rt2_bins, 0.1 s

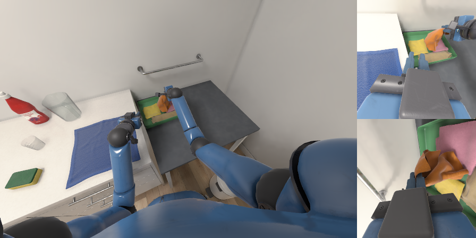R 797 -45 933, 80 20 -57, -56 -14 -82, 6. L 560 142 1000, 88 -13 -46, -15 -99 0, 16. Base. Head -10 52. Camera 104 -13 1503, 60 -11 -79, -17 -98 0

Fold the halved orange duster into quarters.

0 128 128 128 128 128 128 240 128 128 128 128 128 128 212 128 128 128 128 128
